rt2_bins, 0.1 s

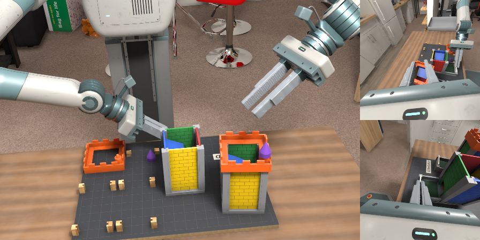R 466 113 58, -1 80 -60, 100 2 0, 3. L 653 281 268, 29 -76 -58, -93 -36 1, 30. Camera 1378 104 753, -82 2 -57, 6 100 -5

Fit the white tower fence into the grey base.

0 128 128 128 128 128 128 216 128 128 128 128 128 128 196
